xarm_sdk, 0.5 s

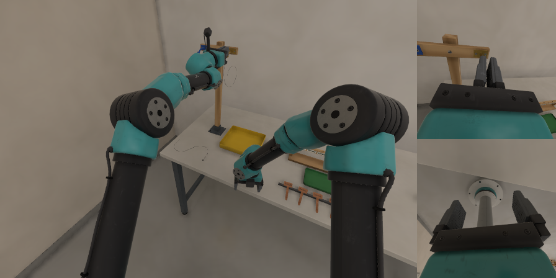R 552 -117 62, 0 0 -100, 0 -100 0, 94. L 922 26 548, 84 -53 14, -53 -85 -3, 6. Head 6 39. Camera 55 9 732, 77 8 -63, 11 -99 0
right.set_servo_cartesian([551.6, -117.4, 62.0, -180.0, 0.0, 0.0])
right.set_gripper_position(850)
left.set_servo_cartesian([921.6, 25.9, 548.5, -10.6, -82.1, 158.5])
left.set_gripper_position(57)
head.move(6.1, 39.0)

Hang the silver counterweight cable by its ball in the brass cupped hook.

right.set_servo_cartesian([551.5, -117.5, 62.1, -180.0, 0.0, 0.0])
left.set_servo_cartesian([924.9, 24.2, 550.3, -10.6, -82.1, 159.0])
left.set_gripper_position(49)
